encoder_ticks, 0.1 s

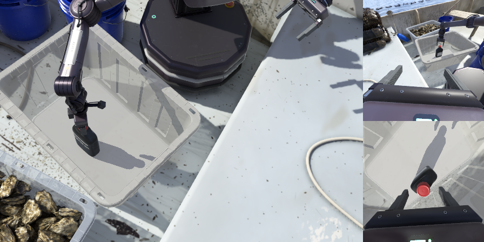R joints 15 69 -20 61 -76 -16 160, 379 -600 253, 0 0 -100, 100 -8 0, 80. L joints 77 88 -46 129 -50 40 -101, 409 151 704, 26 -82 -51, -96 -21 -16, 110. Torso joints 209. Camera 1191 -571 1857, -40 20 -89, 28 96 9
2224,2833,1815,2741,1178,1870,3873,80,2929,3048,1524,3516,1477,2499,899,110,209

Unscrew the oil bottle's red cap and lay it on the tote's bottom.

2177,2773,1966,2721,1138,1768,4011,80,2929,3048,1523,3516,1477,2498,899,110,209
